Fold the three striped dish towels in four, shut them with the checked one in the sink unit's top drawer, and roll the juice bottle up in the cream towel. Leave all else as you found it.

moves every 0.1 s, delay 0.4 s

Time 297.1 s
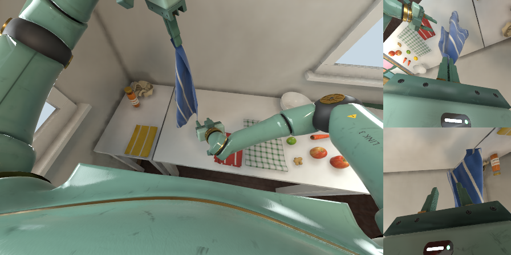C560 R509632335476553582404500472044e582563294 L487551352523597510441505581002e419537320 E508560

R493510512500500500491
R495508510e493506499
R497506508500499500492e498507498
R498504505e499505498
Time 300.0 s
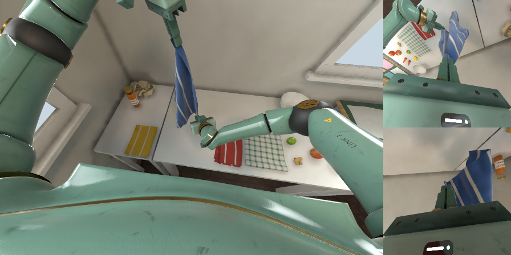C560 R503642347476553582404500472002e573568295 L487551352523597510441505581002e419537320 E508560

R475483488487502503500 L490513524505490500500
R469479485485503503500 L487516529506488500500
R469479485484503503500 L487516530506488500500
R470479484484502503500 L488516529506488500500
R470478484484502503500e481477509 L489516529506488501500
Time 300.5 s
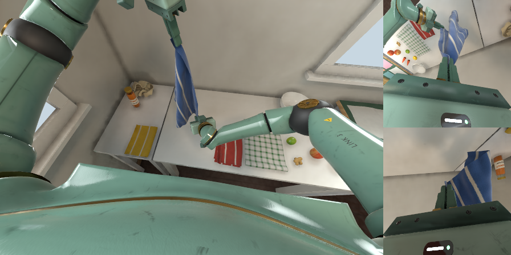C560 R503642347476554581404500472002e572567295 L487552353523597511440505580002e419538320 E508560

R470479484484502503500e479477508 L488517529506487501500
R471480485484502503500 L487518529506487500500
R472482486485503504500 L488520528507488498500
R473484487486504504500 L489522527507489497500
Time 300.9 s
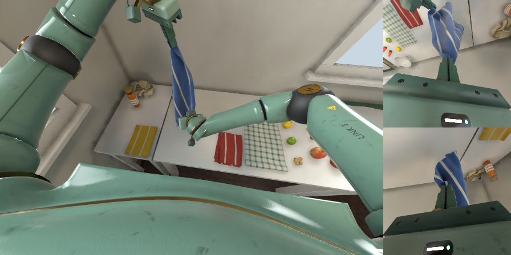C560 R489632340476571566403488478002e566559299 L481559367520595523426499567002e420544319 E508560

R474485487486505504500 L489524526507490497500
R475486487486504504500 L489525525507490497500
R475486488485504504500 L488525525507490497500
R475486488485504504500 L488525526507489497500
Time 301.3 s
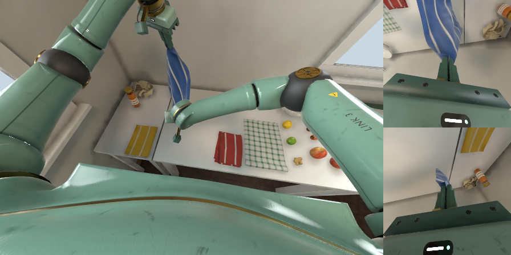C560 R478625334475582551403480483002e558551302 L477566378515594531416495554002e421551318 E508560

R475486487486504504500 L489525526507489497500
R475487487486504504500 L489525525507490497500
R474486487486505504500 L488525525508490496500
R476487488487504503500 L488523523507490496500
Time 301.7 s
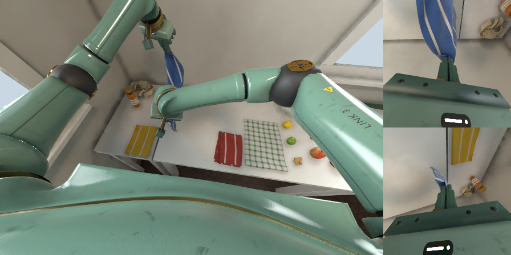C560 R465618328472590532404472496002e550547302 L471578390513589543408495539002e421559316 E508560

R486492493492502502500 L493514514505494498500
R495497497 L498505505
R500499499
hold
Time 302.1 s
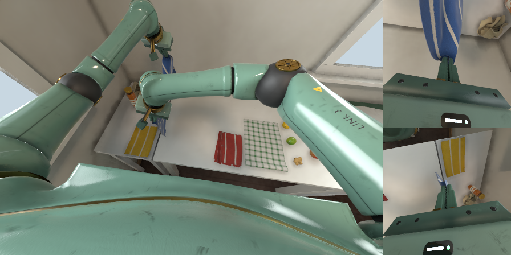C560 R456613324469594517406468507002e541547301 L467588400511585551403497526002e422564315 E508560

hold
hold
L500500500500499500500
hold
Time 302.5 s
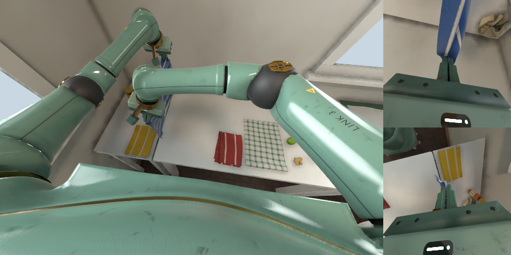C560 R450610321467594508407466513002e539547301 L464593405509582557402498518002e422565314 E508560

hold
L500499499
hold
hold
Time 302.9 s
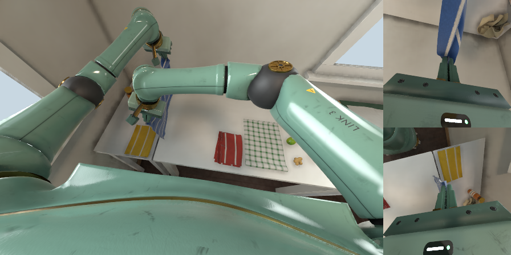C560 R450610321467594508407466513002e539547301 L464593405509582557402498518002e423565314 E508560

hold
hold
hold
hold
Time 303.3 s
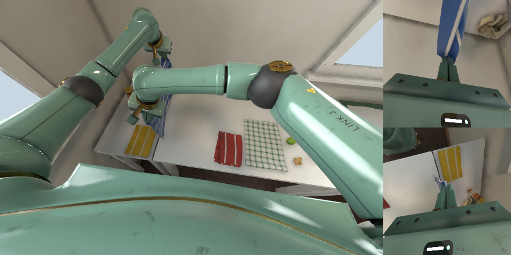C560 R451610321467594508407466513002e539547301 L464593405509582557402498518002e423565314 E508560

hold
hold
hold
hold
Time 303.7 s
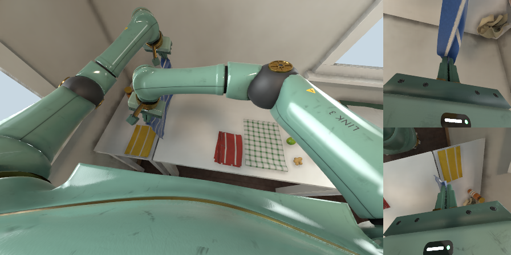C560 R450610321467594508407466513002e539547301 L464593405508582557402498518002e423565314 E508560

hold
hold
hold
hold
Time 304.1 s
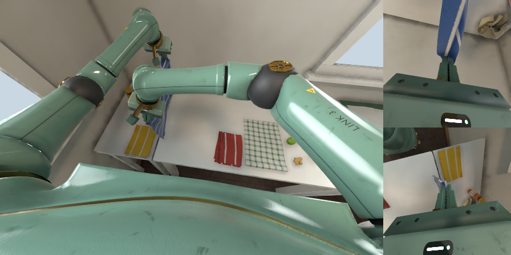C560 R450610321467594508407466513002e539547301 L464593405508582557402498518002e423565314 E508560

hold
hold
hold
hold
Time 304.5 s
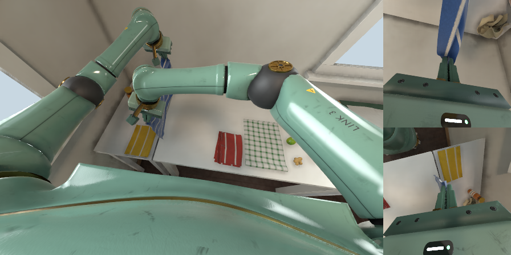C560 R450610321467594508407466513002e539547301 L464593405509582557402498518002e423565314 E508560

hold
hold
hold
hold
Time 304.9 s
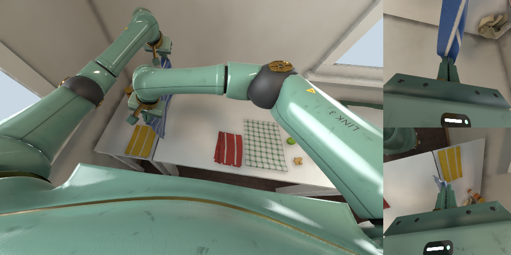C560 R450610321467594508407466513002e539547301 L464593405509582557402498518002e423565314 E508560

hold
hold
hold
hold
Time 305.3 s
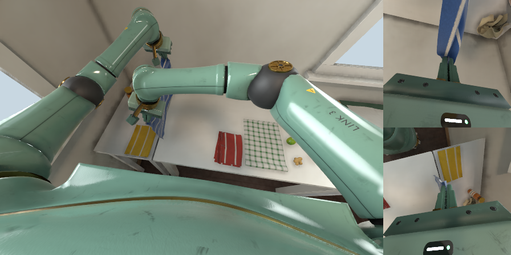C560 R450610321467594508407466513002e539547301 L464593405509582557402498518002e423565314 E508560

hold
R502508498 L501508500
R504516498500500501500 L503516499501500500500
R506520497 L506520498
R509520497500501502500 L508521498502500499500
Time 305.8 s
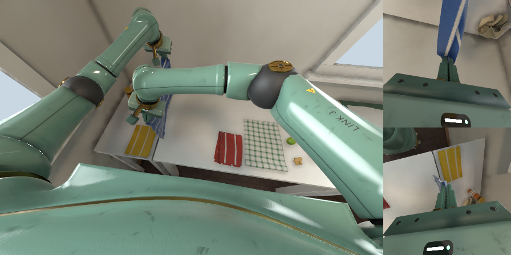C560 R450610321467594508407466513002e539547301 L464593405509582557402498518002e423565314 E508560

R514521496 L512522497
R519522496500500501500 L516523495502500500500
R523523495 L521523494503500500500
R526523495500500501500 L523523493503500500500
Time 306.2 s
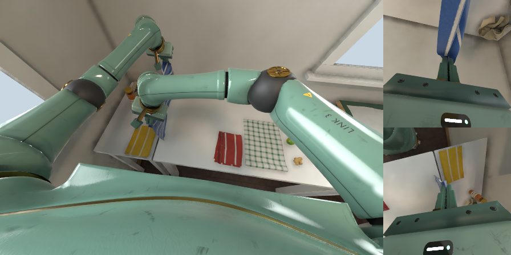C560 R452615321466594508407465513002e540551300 L466599405508581557402498518002e423567313 E508560

R529526494500500502500 L525525492503501499500
R530527494501500503500 L525525491
R530527494501500504500 L526524490502501499500
R531528494500500504500 L527524490503502498500
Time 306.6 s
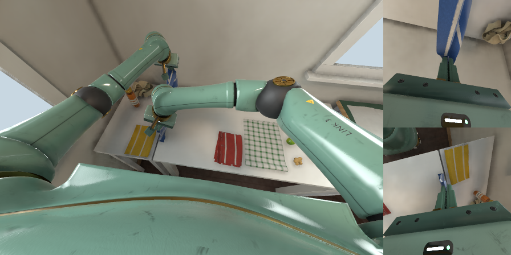C560 R459625319465593509408464513002e548556300 L472609404509580560402498518002e426572311 E508560

R532528494500500503500e531515491 L526525490503502498500
R531528494500500503500e529514489 L526524490502501499500
R531528495500500504500e528515487 L526523490502501499500
R530527494501500504500 L525521491503502498500
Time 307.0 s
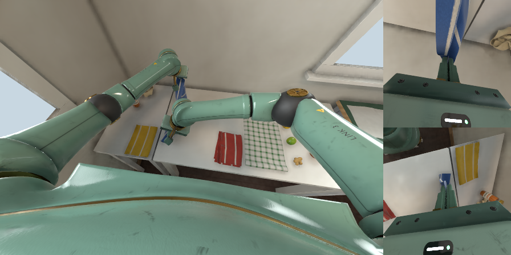C560 R472636317461591510409460513002e561564298 L483619400511578562402499519002e432577309 E508560

R529526495501500503500 L522521490502502498500
R527523495501500503500 L520518491501501498500
R527523495500500503500 L519516492501501497500
R526523495500500503500 L519515492501502497500
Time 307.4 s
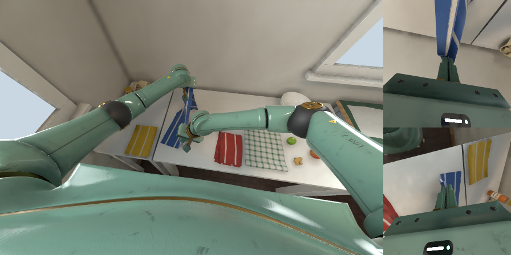C560 R485648315456589509412455513002e574570293 L494630396514575565402500521002e439581306 E508560

R525523496501500503500 L519514491501502498500
R526523496501500503500 L518515491501502498500
R526522496500500503500 L518515492501502497500
R526522495500500503500 L518514492
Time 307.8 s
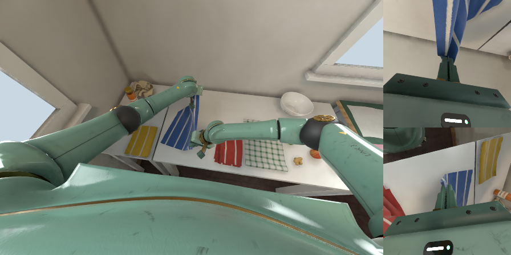C560 R497659313452587510414451512002e584575287 L503638392518573566403503523002e445584304 E508560

R525521496501500503500 L518514492501501498500
R525521496501500503500 L518514492501502497500
R525522495500500503500e508511486 L518514493501502497500
R523521495500500503500e510518477 L517513493
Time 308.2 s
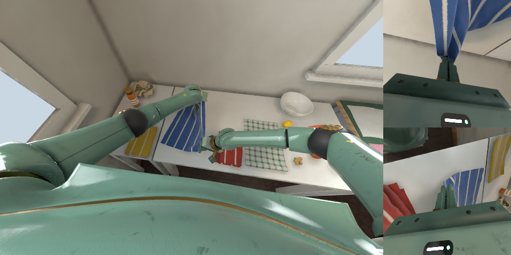C560 R508669311448585511416447512002e589578282 L511645389522572566404506526002e452585302 E508560

R515513496e507514482 L511508495500501499500
R506504498e502505493
Re500500499
hold
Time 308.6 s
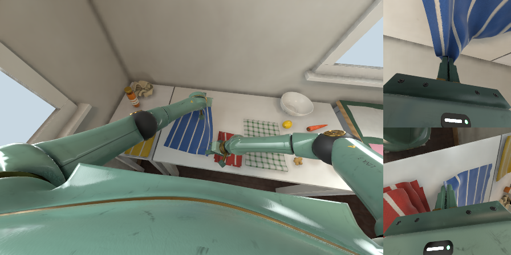C560 R519679309444582511419443512002e593581277 L519652386526570566405509528002e461584300 E508560

R500500500
hold
hold
R500499500500500501511 L499499499500500500516
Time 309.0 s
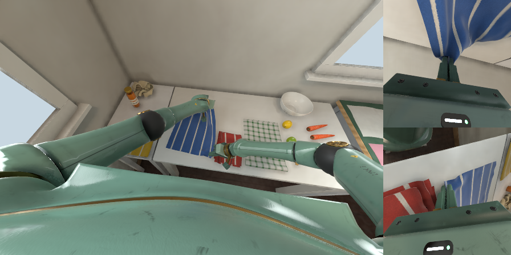C560 R523682308443581512419442512002e594585273 L522654385528570566405510529002e466582299 E508560

R501496500 L499497498
R503494499500500500517 L498495497500500500530
R505492499 L496493495
R506491499500500499507e507489506 L493491494499499499504
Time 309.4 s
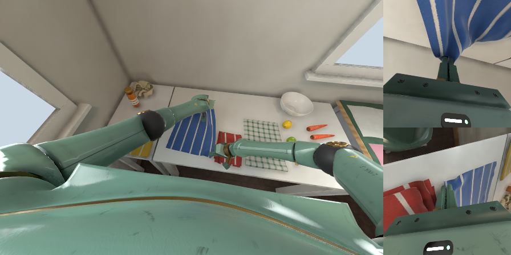C560 R523682308443581512419442512002e594585273 L522654385528570566405510529002e465582299 E508560

R508488499497505498500 L490489490495495497500
R509486498493509496507 L487487487491490495505
R509486498492511495500 L484487484489488494500
R509487498492512494500 L482488482489487494500
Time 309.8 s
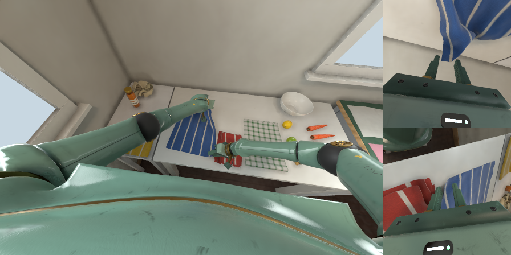C560 R524680308443581512420441511026e596583273 L521652383527570566405510529036e460585299 E508560

R506490498492514495500 L479492481489486494500
R503493499492514495500 L477498480490486495500
R500496499493514495500 L476502479490486496500
R499498500493515495503 L475505478489485496500
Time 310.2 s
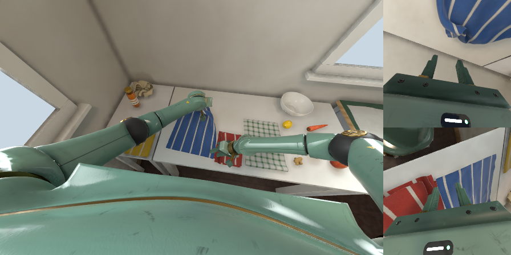C560 R528675308448585511419447524040e600575277 L516647378524575561403518516046e449591297 E508560

R498499499493515495500 L476506478489485495500
R498498499494515495500 L476506478490485495500
R498498499494515495500 L476505478490485496500
R498498499493514496500 L475505478490485496500
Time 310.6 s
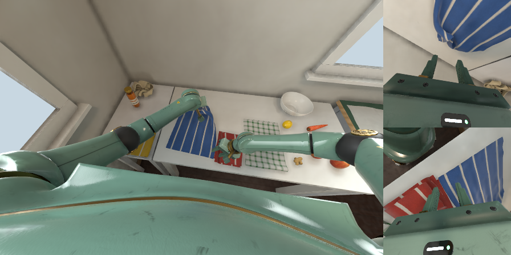C560 R530672307457590511422457546040e602574276 L506645370519582554404526493046e441596292 E508560

R498498499493514496500 L475506478490485496500
R498498500493515495503 L476506477489485496500
R498498499493515495500 L477507477489485496500e495509481
R498499499494514495500 L478509478490485496500e496509480
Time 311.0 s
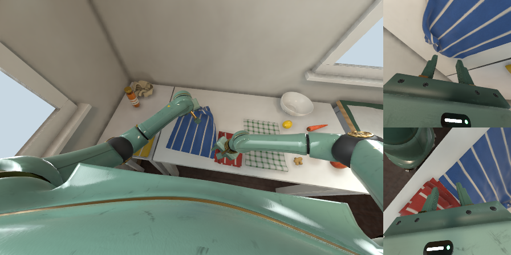C560 R529671307465593511431467564043e600576276 L497647362515588546409530471046e436601285 E508560

R497501499495515495500 L480513479491486497500
R497503500496516496500 L481517479491486499500
R497504500497516496500 L483520480492486501500
R497504500497516495500 L484520480492487501500
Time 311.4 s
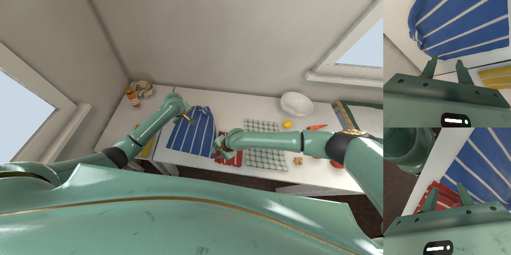C560 R528670307474596506447480582046e597577278 L485649351511593534422529445046e432606277 E508560

R497504500497516495500 L484520480493487501500
R497504500498516495500 L484521481493487500500
R497504500498516495500 L485521480492487500500
R497504500497516495500 L484520480492486501500
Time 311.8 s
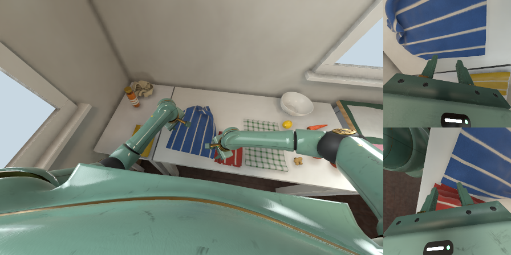C560 R527672307481598505467489594046e593579279 L476656342507597524436523427046e431608270 E508560

R497504500497515495500 L485520481493487501500
R496504499497516495500 L485521481493487501500
R496504499497516495500 L485520481493487501500
R496504500498515496500 L485519481493487500500
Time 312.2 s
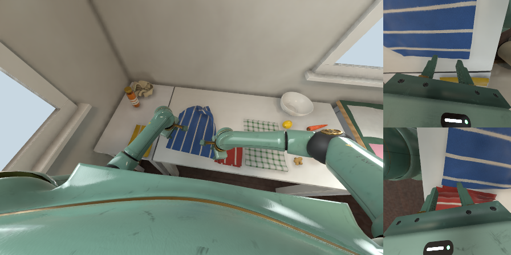C560 R526673307489599505487494599046e588581280 L470664335504599516449516415046e430610264 E508560

R498503500499509498500 L491511488496492500500
hold
hold
R501499500500500500500
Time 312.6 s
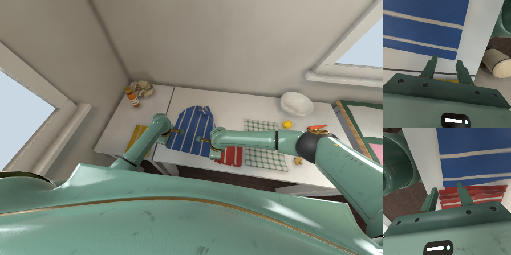C560 R524676307498600501514500599046e583583282 L463674326500600504470504405046e429611260 E508560

R500501499 L500501500
R500507498 L499507498
R501514496501500500500 L498512497501500500500
R502517496 L498515497
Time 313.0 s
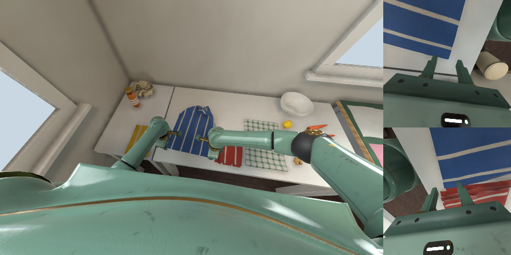C560 R524676307500600500522500598046e581584282 L460677323500600500477500403046e429612258 E508560

R501516496501500499500 L498515497501500500500
R501512497501500499500 L498511498
R500507499 L499507499501500499500
R500505499501500500500 L500505500
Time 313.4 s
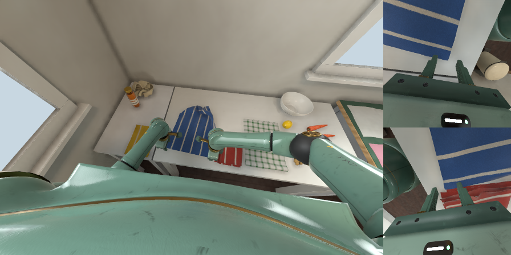C560 R524679306500600500522500598046e580585281 L460680322500600501476501403046e429612258 E508560

R500504500501500500491 L500504500501500500491
R501503502501500500500 L500502502501500500500
R501501504501500500483 L501501503501500500491
R501501505 L501501505
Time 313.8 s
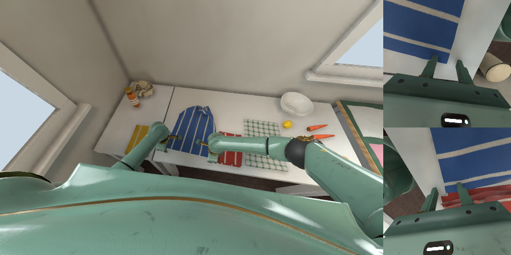C560 R524685305501600501522499598046e578588279 L459685322500600502476502403046e428612258 E508560

R501501505501500500492 L501501505501500500492
R501501505 L501501505
R502501504501500500493 L501501504501500500493
R502501505502500499500 L501501504502500499500
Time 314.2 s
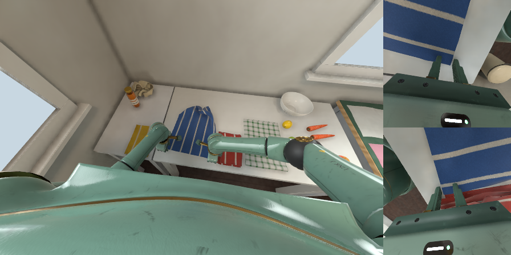C560 R525686306501600503522497598028e577589279 L460686323501600503476503403028e428611259 E508560

R502501505502500499494 L501501504502500499493
R502501506503500499494 L501501505503500499493
R502501507504500499500 L501501506504500499500
L501501504
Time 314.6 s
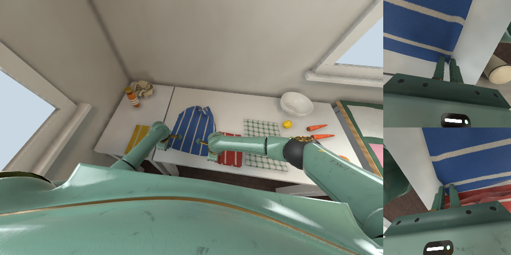C560 R525686308501600504522496597013e577589279 L460686325501600505476505403013e428611260 E508560

L500501502
R501501501501500500500 L500501501
hold
hold
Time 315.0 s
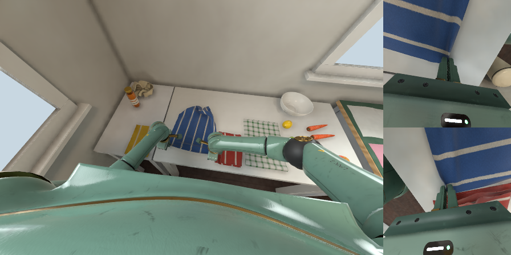C560 R525686311502600509522491597005e577589279 L461686327503600509477510403004e427611260 E508560

hold
hold
R500494502499499500500 L499494501500499500500
R499487504499498501500 L497487502499499500500
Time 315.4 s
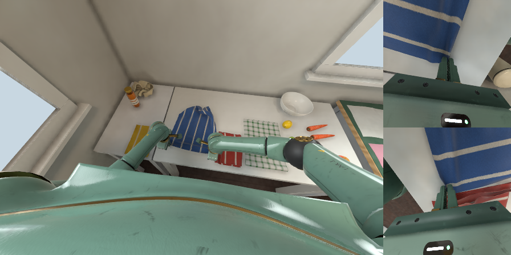C560 R525686311502599510522490597005e577589279 L461686327503599510477510403004e427611260 E508560

R498482505499498502495 L497483502498499499495
R497482505499499502500 L497482501498498499500
R497479506499499502500 L497479501498498499500e502500497
R497477505498498502500 L497476501498499499500
R498471505 L498471501498499499500
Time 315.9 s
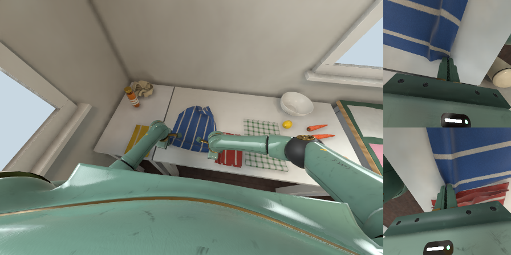C560 R525683311501600509520491597003e578587280 L460683328503600509477510403003e427611259 E508560

R498465505499499501500 L498466502498498499500
R498461506499499502500 L498461502498498498500
R499458507498499502500e512476511 L498458502498498498500
R498456507498498502500e511474512 L498456502498498499500
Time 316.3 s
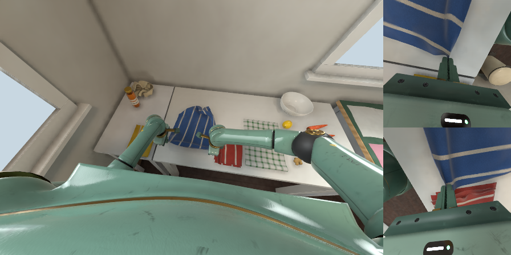C560 R524675314498600508518493598002e582583282 L459675328504600507480508402002e427611259 E508560

R498457507e510475510 L498456502498498499500
R498456505499499502500e509475508 L498456501498499499500
R498456503499499502500 L498457499498499499500
R498461500 L499460499499499499500e491495518
